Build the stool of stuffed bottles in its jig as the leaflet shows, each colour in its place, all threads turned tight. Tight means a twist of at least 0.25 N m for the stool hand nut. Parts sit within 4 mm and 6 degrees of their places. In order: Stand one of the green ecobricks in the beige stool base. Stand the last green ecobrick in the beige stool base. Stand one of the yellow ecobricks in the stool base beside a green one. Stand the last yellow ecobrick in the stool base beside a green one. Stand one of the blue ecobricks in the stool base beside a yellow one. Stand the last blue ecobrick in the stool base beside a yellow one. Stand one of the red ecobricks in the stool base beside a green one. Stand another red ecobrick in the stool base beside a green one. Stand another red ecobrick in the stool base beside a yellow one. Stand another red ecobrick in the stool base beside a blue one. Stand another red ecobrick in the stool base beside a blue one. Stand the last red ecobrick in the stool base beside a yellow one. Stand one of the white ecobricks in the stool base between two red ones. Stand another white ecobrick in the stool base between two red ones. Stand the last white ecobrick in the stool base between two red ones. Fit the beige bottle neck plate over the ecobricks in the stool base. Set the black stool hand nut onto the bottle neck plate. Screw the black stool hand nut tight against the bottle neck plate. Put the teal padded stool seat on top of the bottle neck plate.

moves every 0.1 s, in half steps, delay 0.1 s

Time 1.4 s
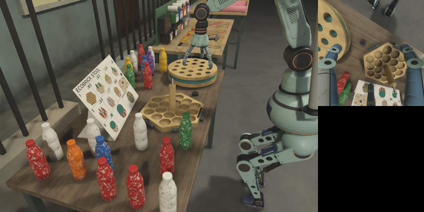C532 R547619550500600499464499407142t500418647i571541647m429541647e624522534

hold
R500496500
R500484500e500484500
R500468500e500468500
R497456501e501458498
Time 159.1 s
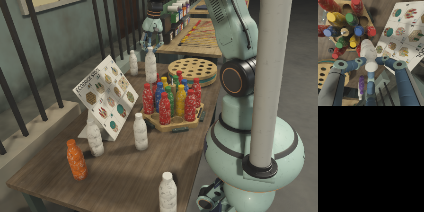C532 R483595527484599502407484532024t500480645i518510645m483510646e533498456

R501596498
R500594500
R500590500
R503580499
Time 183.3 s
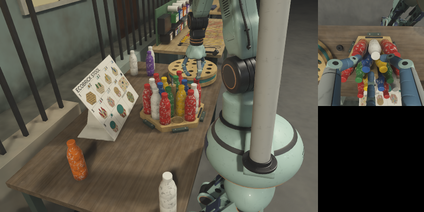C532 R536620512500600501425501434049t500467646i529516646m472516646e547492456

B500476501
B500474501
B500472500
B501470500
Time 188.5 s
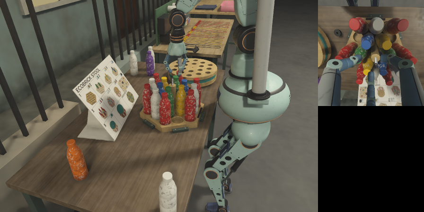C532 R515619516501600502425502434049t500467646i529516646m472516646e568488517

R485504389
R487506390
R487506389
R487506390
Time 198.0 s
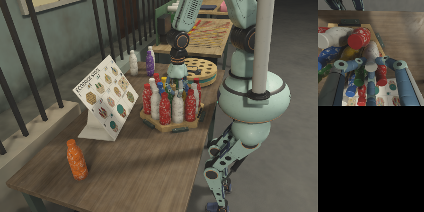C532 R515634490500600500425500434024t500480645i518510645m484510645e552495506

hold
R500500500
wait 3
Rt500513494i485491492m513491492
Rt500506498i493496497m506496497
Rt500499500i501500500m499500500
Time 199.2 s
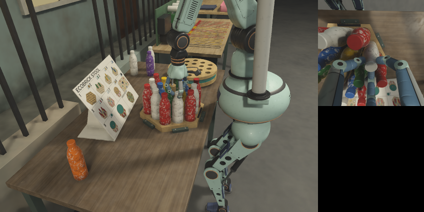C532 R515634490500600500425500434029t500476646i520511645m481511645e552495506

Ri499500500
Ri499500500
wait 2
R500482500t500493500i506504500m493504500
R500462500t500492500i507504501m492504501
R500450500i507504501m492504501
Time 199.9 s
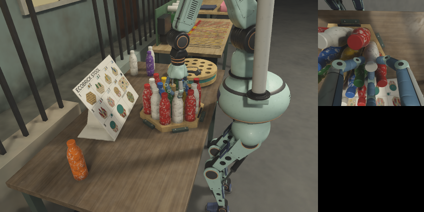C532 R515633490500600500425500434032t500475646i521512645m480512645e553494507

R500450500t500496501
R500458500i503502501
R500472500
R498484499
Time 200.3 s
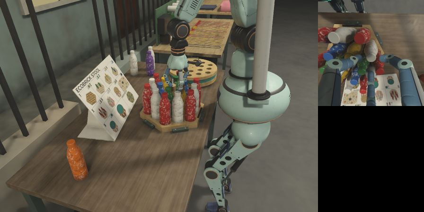C532 R515622490500600500425500434048t500467647i527516646m473516646e563490509

hold
R500500500
hold
hold
B500497500
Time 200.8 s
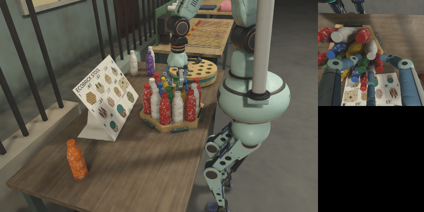C532 R515620490500600500425500434049t500467647i529516647m472516646e564490510

B500493500
B499487500
B499482499
B499477499
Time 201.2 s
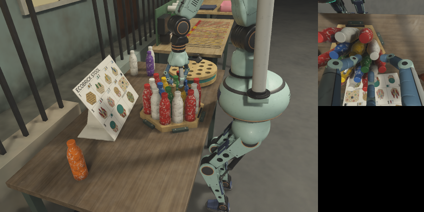C532 R516620494500600500425500434049t500467647i529516647m472516646e565490513

B499473499
B499470499
B499467499
B499466499
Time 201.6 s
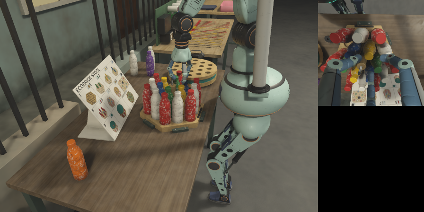C532 R521620506500600500425500434049t500467647i529516647m472516646e569490523

B499465499
B499465499
B498465499
B498465499
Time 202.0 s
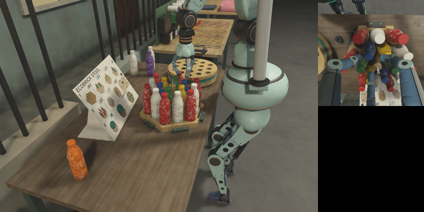C532 R526620520500600500425500434049t500467647i529516647m472516646e575490538

B499467499
B499471499
B499475499
B499479499
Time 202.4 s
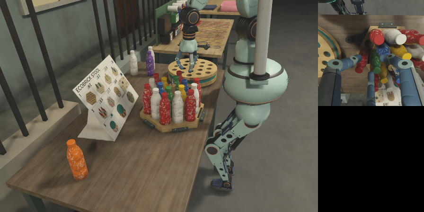C532 R531620534500600500425500434049t500467647i529516647m472516646e580490552

B500483499
B500488500
B500493500
hold
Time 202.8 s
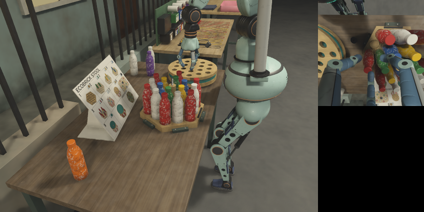C532 R534620541500600500424500434049t500467647i529516647m472516646e583490559

hold
R489502521
R478502549
R468502576
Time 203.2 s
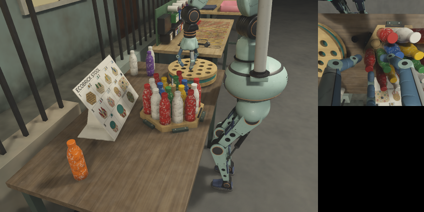C532 R532621543500600500424500435049t500467647i529516647m472516646e583490560

R460504590
R455504596
R456504599
R455504601
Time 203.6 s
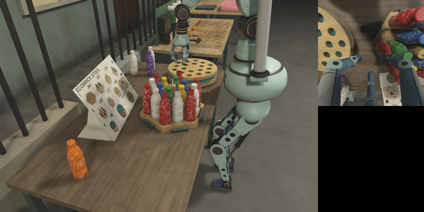C532 R523621563500600499424500434049t500467647i529516647m472516646e578491565

R455504601
R456506599
R456506599
R455504601
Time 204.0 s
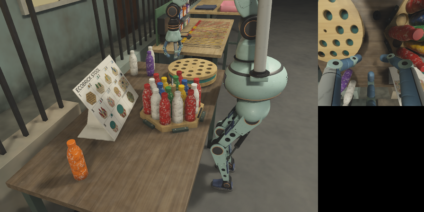C532 R513622585500600499424500434049t500467647i529516647m472516646e571495572

R454504598
R454504598
R456504599
R457506597
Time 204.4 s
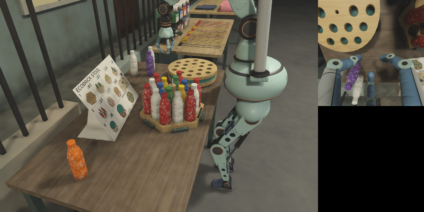C532 R503623606500600499425500434049t500467647i529516647m472516646e563502581

R455506596
R454504598
R456504599
R457506597
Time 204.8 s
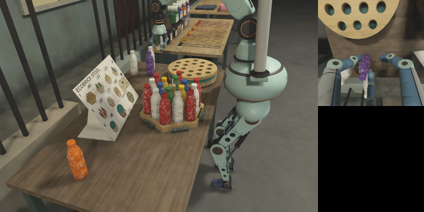C532 R493624628500600499425500434049t500467647i529516647m472516646e556511592

R456506599
R455504596
R456504594
R460504587
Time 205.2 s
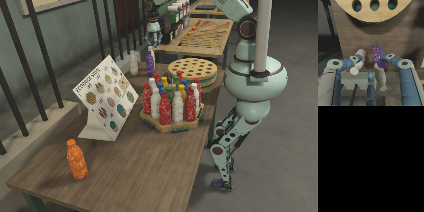C532 R483624649500600499425500434049t500467647i529516647m472516646e549524604

R464504578
R474504556
R483502536
R490500518
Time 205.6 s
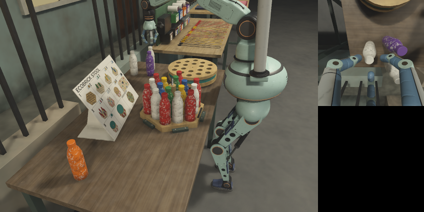C532 R476625664500600499425500434049t500467647i529516647m472516646e544541613

R496500507
hold
hold
hold
R499514497501502498500
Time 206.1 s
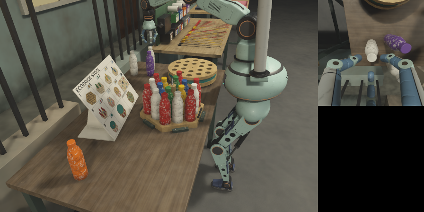C532 R476625666500600500425500434049t500467647i529516647m472516646e543545615

R497530496t500506500i495497500m503498501
R496538498
R498536499t500506500m504498500
R500532500t500506500i495497500m505497500
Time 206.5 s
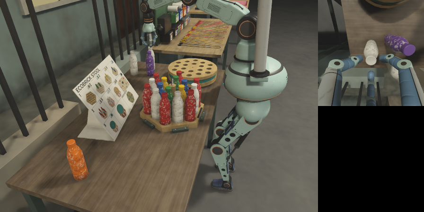C532 R475631665501600500424500435043t500471647i526515647m474515647e542547615

R500524500502500501500i496498500m505497500
R500514500t500505498i494497498m506496498
Rt500501500i498499500m502499500
hold
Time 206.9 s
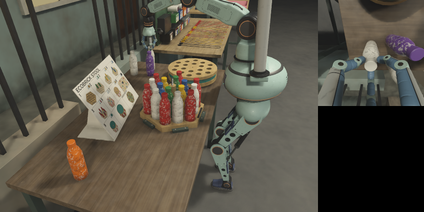C532 R475636665500600501424501435031t500477647i521512646m479512647e541549615

Rt500503501i497498501m503498501
Rt500505500m504498500
Rt500506500i495497500m505497500
Rt500502499i498498499m502499499
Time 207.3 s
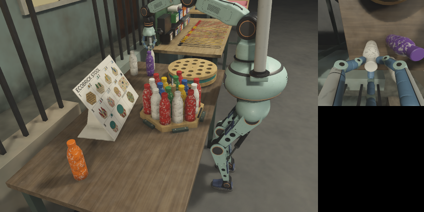C532 R475636665500600501424501435027t500479647i519511647m481511647e541549615

Rt500508496i490494494m510494495
Rt500514493i482489490m518490490
Rt500519490i477486486m522487486
Rt500518491i478487487m521488487
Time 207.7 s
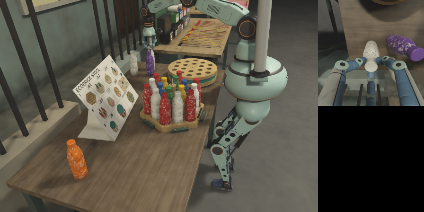C532 R475636665500600501424501435024t500480647i518511646m483510646e541549615

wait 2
Rt500517492i479486487
hold
R502498501
hold
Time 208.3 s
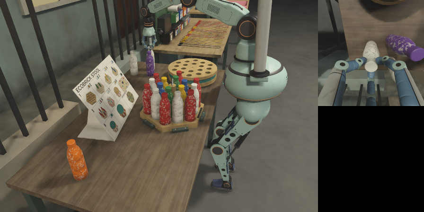C532 R475636665500600501424501435023t500480646i517511646m483510646e541549615

hold
hold
R501474498
R505448496
R513422489
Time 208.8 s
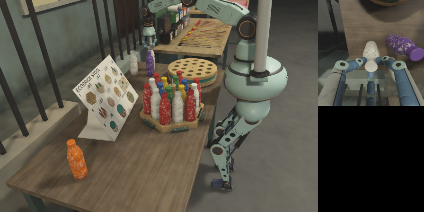C532 R475634665500600501424501435023t500480646i517511646m483510646e542548615

R521408482
R530400473
R538408464
R544416456
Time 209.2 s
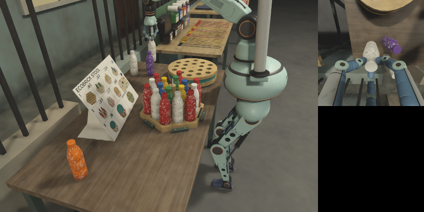C532 R480615661500600501424501435023t500480646i518511646m483510646e547532610

R552422451
R556430444
R558434438
R556442430
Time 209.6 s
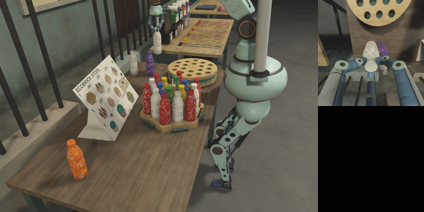C532 R491598651500600501424500435023t500480646i518511646m483510646e558513600

R553448424
R547458417
R543466412
R538476405498498499500
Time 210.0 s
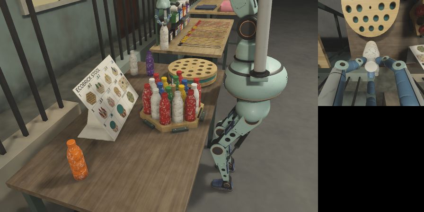C532 R503587634500600501424501435023t500480646i518511646m483510646e571499587

R534484400
R530492398
R526496398
R524498397
